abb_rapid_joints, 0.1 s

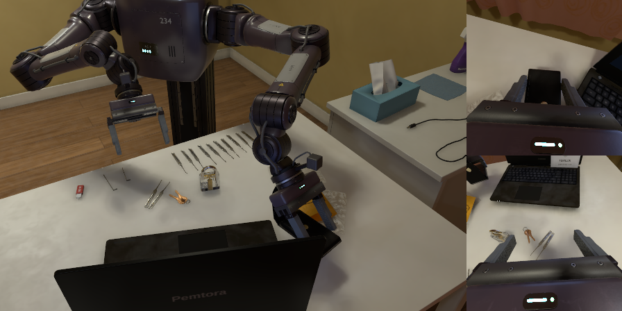R joints 71 19 -65 112 -73 -46 -58, 502 106 143, 61 47 -64, 61 -79 0, 110. L joints 101 58 -109 72 -65 -34 -24, 633 564 87, 39 60 -70, 84 -54 1, 64. Torso joints 550. Camera 1241 543 725, -77 -21 -60, -26 96 0
T_ROB_R: MoveAbsJ [70.8,18.6,-64.7,111.5,-72.5,-46.0,-57.9], vmax, fine, tool0;
T_ROB_R: g_MoveTo 110.0;
T_ROB_L: MoveAbsJ [101.3,58.4,-109.1,71.8,-65.1,-34.4,-24.1], vmax, fine, tool0;
T_ROB_L: g_MoveTo 64.0;
Set_torso [550.0];

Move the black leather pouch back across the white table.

T_ROB_R: MoveAbsJ [70.8,18.6,-64.7,111.6,-72.6,-46.0,-57.9], vmax, fine, tool0;
T_ROB_L: MoveAbsJ [97.1,50.5,-107.3,55.6,-71.3,-34.4,-14.9], vmax, fine, tool0;
T_ROB_L: g_MoveTo 56.3;
